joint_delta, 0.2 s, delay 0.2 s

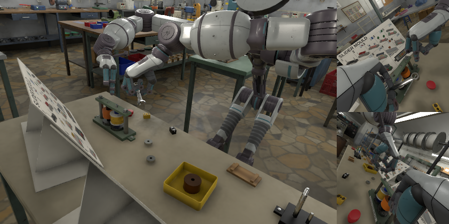R joints -37 107 61 102 149 -31 -64, 756 -319 122, 26 37 -89, 52 73 45, 0, tips 30 55 100, 26 60 154, 8 55 93. L joints 141 20 -103 100 76 -57 59, 745 -155 151, -3 -2 -100, -87 49 2, 0, tips 24 -44 132, 28 -72 135, 9 -56 78. Torso joints 348. Base. Camera 1280 444 514, -68 -57 -47, -67 74 7

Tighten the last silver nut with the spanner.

R499500500501500501499500t499500499i500500500m500500501 L467425505423499534450500t501492497i501509496m500500500 T501 B500500500
